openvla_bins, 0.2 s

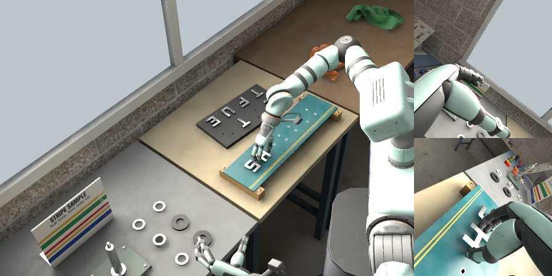R 191 56 1651, 7 70 71, -67 56 -49, 38, tips 12 14 105, 18 64 106, 3 65 105. L 34 224 1065, -3 -60 80, 100 -5 0, 81, tips 13 10 103, 18 -89 104, 3 -89 105. Base. Camera 1292, -7 -69 -72

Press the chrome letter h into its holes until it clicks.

127 126 125 128 128 128 141 128 127 128 128 129 128 128 129 128 128 128 128 128 128 128 255 128 128 128 128 128 128 128 128 128 128 128 128
